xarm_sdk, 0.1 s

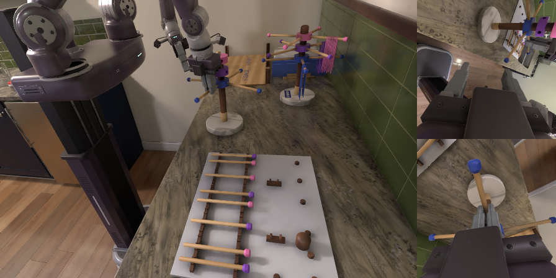R 404 8 190, 6 19 -98, -91 42 3, 8. L 258 266 203, 37 -67 -64, 12 -65 75, 66. Base. Camera 537 -739 508, -18 80 -57, 98 14 -11
right.set_servo_cartesian([403.6, 8.4, 190.5, 178.4, 11.3, -115.4])
right.set_gripper_position(70)
left.set_servo_cartesian([257.6, 266.1, 203.2, 130.8, -9.6, 21.2])
left.set_gripper_position(597)
base.move(0.0, 0.0, 0.0)

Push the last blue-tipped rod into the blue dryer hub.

right.set_servo_cartesian([406.1, 8.0, 189.7, 179.7, 12.4, -113.1])
right.set_gripper_position(0)
left.set_servo_cartesian([257.5, 266.0, 203.2, 130.8, -9.6, 21.2])
base.move(0.1, 0.1, 0.0)
